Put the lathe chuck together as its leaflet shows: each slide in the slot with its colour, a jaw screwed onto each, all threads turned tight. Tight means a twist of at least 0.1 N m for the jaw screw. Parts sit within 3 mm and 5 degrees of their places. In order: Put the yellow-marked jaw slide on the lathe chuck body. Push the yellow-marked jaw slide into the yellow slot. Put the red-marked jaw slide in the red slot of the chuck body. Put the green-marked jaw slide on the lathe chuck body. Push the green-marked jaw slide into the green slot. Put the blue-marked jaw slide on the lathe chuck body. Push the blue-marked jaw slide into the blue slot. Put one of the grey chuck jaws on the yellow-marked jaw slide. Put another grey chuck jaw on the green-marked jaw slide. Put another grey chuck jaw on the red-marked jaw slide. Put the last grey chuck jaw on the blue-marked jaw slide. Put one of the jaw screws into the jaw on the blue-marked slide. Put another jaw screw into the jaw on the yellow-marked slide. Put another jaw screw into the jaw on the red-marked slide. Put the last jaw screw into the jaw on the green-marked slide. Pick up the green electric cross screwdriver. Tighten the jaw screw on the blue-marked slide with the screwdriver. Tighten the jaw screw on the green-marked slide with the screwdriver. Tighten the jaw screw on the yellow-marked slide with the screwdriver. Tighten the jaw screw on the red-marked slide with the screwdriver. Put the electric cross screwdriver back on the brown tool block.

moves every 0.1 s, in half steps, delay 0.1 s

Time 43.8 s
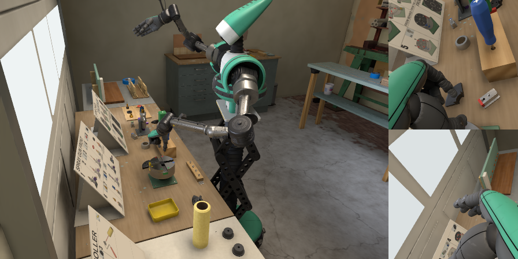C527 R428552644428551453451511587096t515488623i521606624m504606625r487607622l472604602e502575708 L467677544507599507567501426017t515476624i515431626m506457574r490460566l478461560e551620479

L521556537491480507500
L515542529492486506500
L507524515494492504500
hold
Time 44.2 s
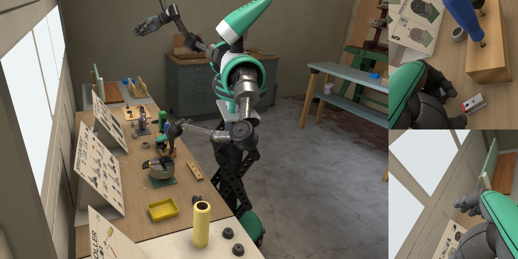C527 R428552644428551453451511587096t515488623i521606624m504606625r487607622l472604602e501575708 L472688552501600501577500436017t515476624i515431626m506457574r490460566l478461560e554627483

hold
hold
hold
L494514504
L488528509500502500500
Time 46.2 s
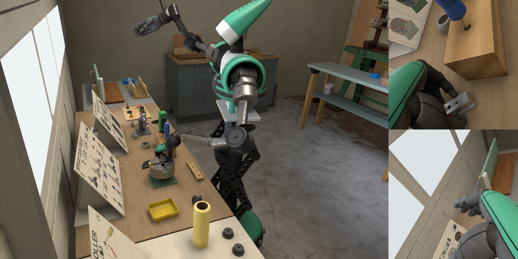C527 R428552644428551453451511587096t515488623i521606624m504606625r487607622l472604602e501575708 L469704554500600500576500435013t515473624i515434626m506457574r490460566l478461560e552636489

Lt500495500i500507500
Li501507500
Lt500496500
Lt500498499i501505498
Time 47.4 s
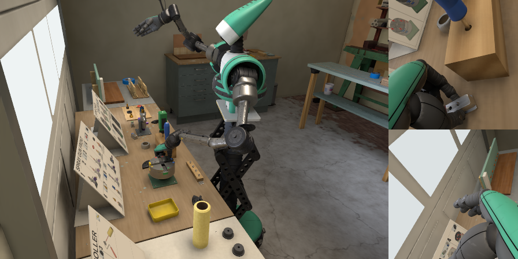C527 R428552644428551453451511587096t515488623i521606624m504606625r487607622l472604602e501575708 L468704554500600500576500435003t515468624i517442625m506456568r490460560l479461555e552636490

L500482500500506500500m500500497r500499497l500499498
L500468500500512500500
L499464497500528500500t503484495m500500497l500499498
L497470497500542500500
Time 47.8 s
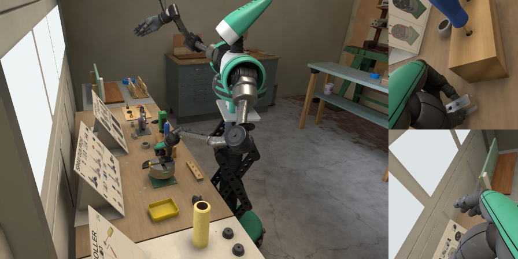C527 R428552644428551453451511587096t515488623i521606624m504606625r487607622l472604602e501575708 L468700555500600500572500430003t515468624i517442625m506456565r490459557l478460553e551634488

L495474496500554500500m500499498r500499499l500499499
L495474496500560500500
L495470496501564498500
L495470496501564498500r499499499
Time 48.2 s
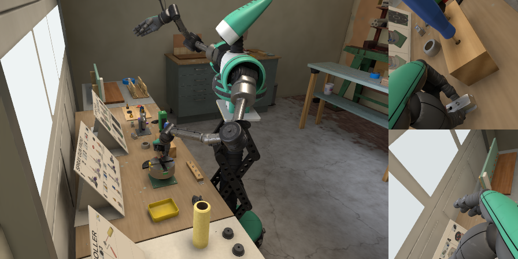C527 R428552644428551453451511587096t515488623i521606624m504606625r487607622l472604602e501575708 L468694554500600500539500408004t516468624i517442625m506455563r490458556l478458551e545630486

L495470496501564498500
L495472496501564498500
L493472495501564498500
L494472494500564500500
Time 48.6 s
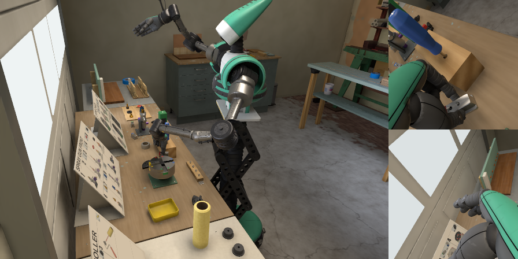C527 R428552644428551453451511587096t515488623i521606624m504606625r487607622l472604602e501575708 L467689553500600500494500400004t516468624i517442625m506455563r490458556l478458551e536630489

L492472493498564499500
L490474492498564499500
L487478489499564497500
L484484484499564497500
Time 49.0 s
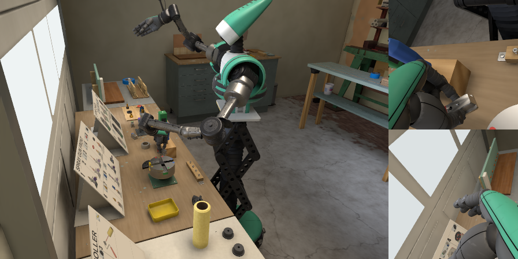C527 R428552644428551453451511587096t515488623i521606624m504606625r487607622l472604602e501575708 L465683551499600500450500413004t516468624i517442625m506455563r490458556l478458551e525629495

L481492483498564499500
L481496481498562499500
L483498483498554499500
L486498485498546499500e461474520
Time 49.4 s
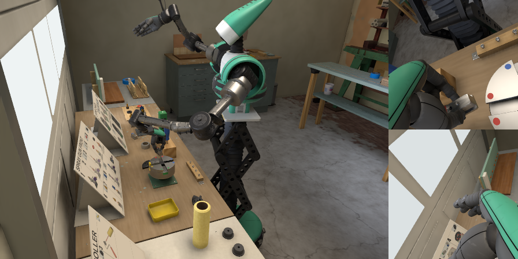C527 R428552644428551453451511587096t515488623i521606624m504606625r487607622l472604602e501575708 L461682548500600500418500443004t516468624i517442625m506455563r490458556l478458551e514627503

L489498490498536499500e468472514
L491498490498526499500e478476509
L496498494500516500500e487488506
L499498497500506500500
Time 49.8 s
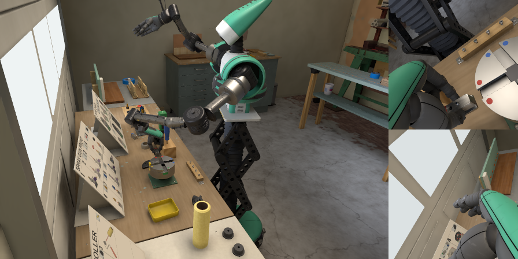C527 R428552644428551453451511587096t515488623i521606624m504606625r487607622l472604602e501575708 L459682546500600500407500464004t516468624i517442625m506455563r490458556l478458551e508622506

hold
Lt503483495i501515495r500499500
hold
L503500499500498500500
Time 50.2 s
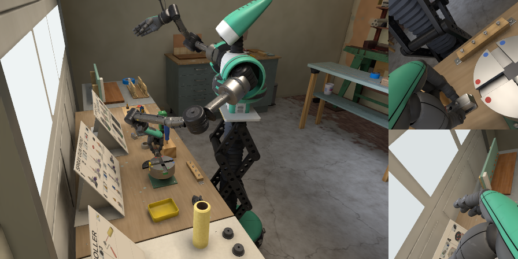C527 R428552644428551453451511587096t515488623i521606624m504606625r487607622l472604602e501576708 L459682545500600500406500465004t516467624i516442626m506455563r490457556l478458551e507622506

L505500498500496500500
L505500498502496501500
L505498498502496501500t501486495i503517494
L505498493502496501500
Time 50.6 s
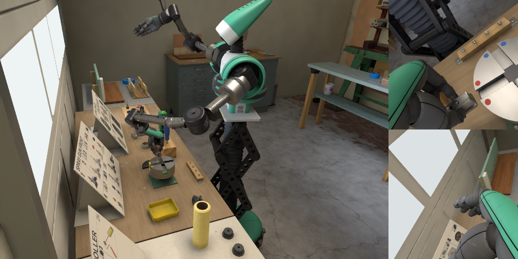C527 R428552644428551453451511587096t515488623i521606624m504606625r487607622l472604602e501576708 L460682545500600501407500464003t517466624i516441626m506455563r490457556l478458551e508622505

L505500491500496500500
L505500491
L505498491
L503498491
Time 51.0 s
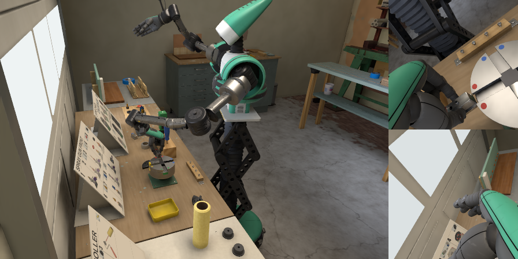C527 R428552644428551453451511587096t515488623i521606624m504606625r487607622l472604602e501576708 L461682544500600501408500462003t517467624i516441626m506455563r490457556l478458551e510622504

L503500491
L504500489
L500498500
L499500502
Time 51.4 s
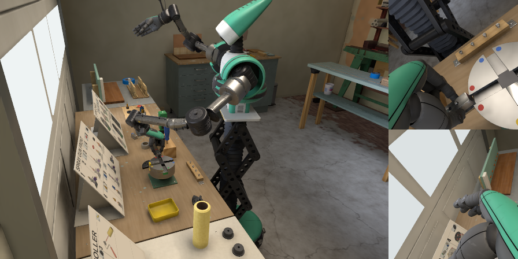C527 R428552644428551453451511587096t515488623i521606624m504606625r487607622l472604602e502576708 L461682542500600501408500462003t516467624i516441626m506455563r490457556l478458551e510622503

hold
hold
hold
hold
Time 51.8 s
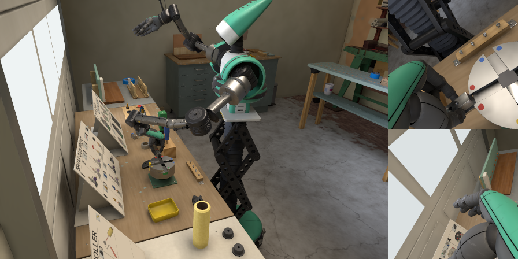C527 R428552644428551453451511587096t515488623i521606624m504606625r487607622l472604602e501576708 L461682543500600501408500462003t516467624i516441626m506455563r490457556l478458551e510622503

hold
L501500503
L499500508
L497498508
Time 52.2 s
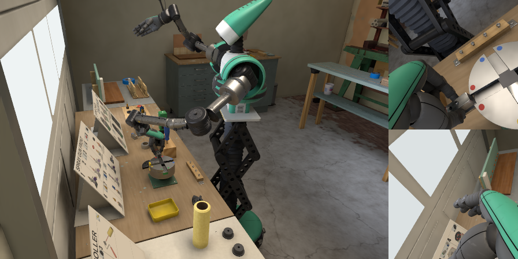C527 R428552644428551453451511587096t515488623i521606624m504606625r487607622l472604602e501576708 L461683543500600501408500461003t516467624i516441626m506455563r490457556l478458551e510622503

L494496504502500501500
L496496499
L502496494
L504498489
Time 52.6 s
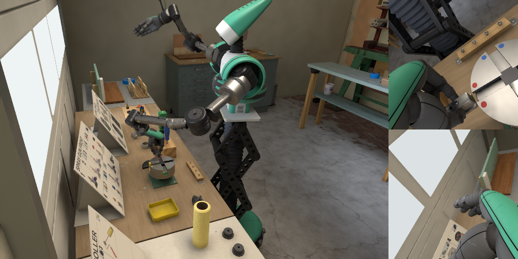C527 R428552644428551453451511587096t515488623i521606624m504606625r487607622l472604602e501576708 L460682544500600501408500461003t516467624i516441626m506455563r490457556l478458551e509622504

L504500489
L504500489t500485495
L505500491
L505500491
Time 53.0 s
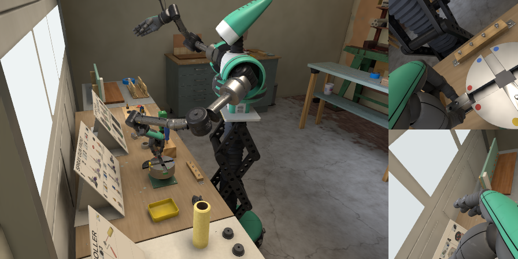C527 R428552644428551453451511587096t515488623i521606624m504606625r487607622l472604602e501576708 L461682541500600501408500461003t516467624i516442626m506455563r490457556l478458551e510622503

L506498489
L503498491
L502500494
hold
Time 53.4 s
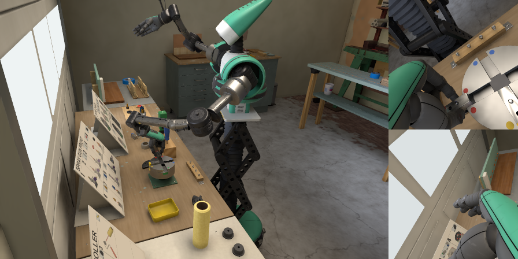C527 R428552644428551453451511587096t515488623i521606624m504606625r487607622l472604602e501576708 L462683540500600502408500461003t515467624i516441626m506455563r490457556l478458551e512622501

hold
hold
hold
hold
hold
